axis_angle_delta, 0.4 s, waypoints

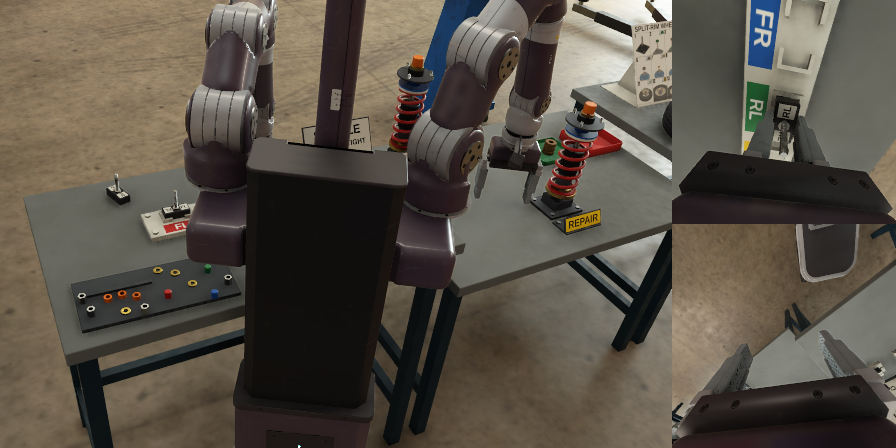R 270 -366 228, 0 0 -100, 0 100 0, 94. L 450 181 50, -1 0 -100, 86 52 -1, 30. Base. Camera -939 -15 1013, 80 -1 -60, 6 -99 9

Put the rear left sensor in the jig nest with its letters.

right position: 0.0 0.0 0.0; rotation: -0.44 -0.90 -0.04 0.1
left position: 0.0 -0.1 -0.5; gripper: 2.2
base: 0.0 0.0 0.0
